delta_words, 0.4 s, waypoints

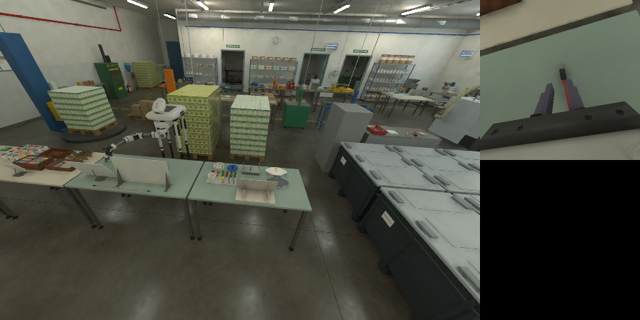R -1730 1280 1857, -55 83 8, 13 -1 99, 25. Base. Camera 1331, 2 55 83, 100 -3 0

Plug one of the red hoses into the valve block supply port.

R left 29 down 38 away 12 cw 1 B500500500
